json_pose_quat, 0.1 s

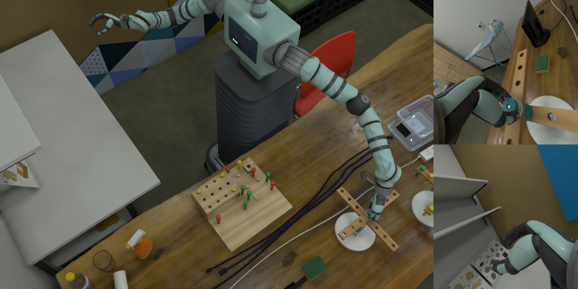R 523 -427 580, 97 -4 -22, -1 -99 15, 42, tips 13 12 104, 18 67 105, 3 67 105. L 41 809 246, -2 -1 -100, -72 -69 2, 24, tips 14 -21 104, 18 -57 105, 3 -57 105. Base. Camera 849 931 1809, -28 -42 -87, -80 60 -3
{"right": {"position": [0.523, -0.427, 0.580], "rotation": [0.062, 0.781, 0.046, 0.620], "gripper": 0.042, "thumb": [0.013, 0.012, 0.104], "index": [0.018, 0.067, 0.105], "middle": [0.003, 0.067, 0.105]}, "left": {"position": [0.041, 0.809, 0.246], "rotation": [0.009, 0.920, -0.391, -0.006], "gripper": 0.024, "thumb": [0.014, -0.021, 0.104], "index": [0.018, -0.057, 0.105], "middle": [0.003, -0.057, 0.105]}, "base": [0.000, 0.000, 0.000]}

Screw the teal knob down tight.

{"right": {"position": [0.524, -0.426, 0.580], "index": [0.017, 0.066, 0.105]}, "left": {"position": [0.043, 0.810, 0.246], "rotation": [-0.001, 0.866, -0.500, 0.002], "gripper": 0.009, "thumb": [0.013, -0.033, 0.101], "index": [0.017, -0.049, 0.103], "middle": [0.003, -0.054, 0.104]}}
